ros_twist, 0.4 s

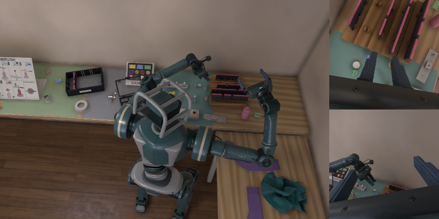R 385 -357 1344, 82 57 -7, 56 -79 24, 110. L 595 -121 1025, 23 -51 -83, -91 -41 0, 28. Base. Camera -654 -251 2424, 54 19 -82, 31 -95 -1

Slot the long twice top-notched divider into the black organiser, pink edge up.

right_twist: {linear: {x: 0.000, y: 0.000, z: 0.000}, angular: {x: 0.00, y: 0.00, z: 0.00}}
right_gripper: {position: 0.110}
left_twist: {linear: {x: 0.000, y: 0.000, z: 0.000}, angular: {x: 0.00, y: 0.00, z: 0.00}}
left_gripper: {position: 0.028}
cmd_vel: {linear: {x: -0.013, y: -0.118}, angular: {z: -0.295}}
